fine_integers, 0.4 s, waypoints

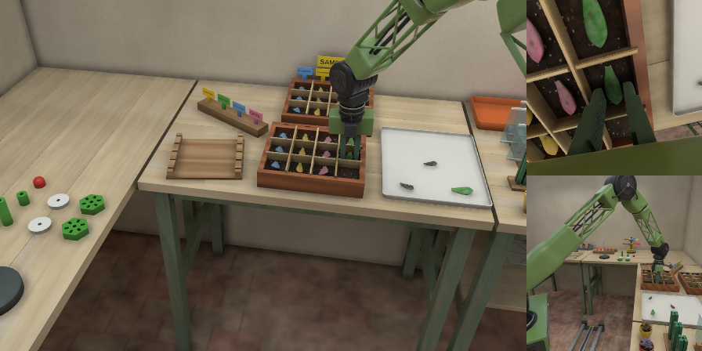R 892 90 44, -4 -5 -100, -57 -82 7, 25. Base. Camera -31 787 831, 72 -35 -60, -43 -90 1
89180,8987,4438,29398,-9135,-306,2460,0,0,0

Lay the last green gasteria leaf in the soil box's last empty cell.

85214,4942,7486,30266,-5032,-168,2460,30,42,6
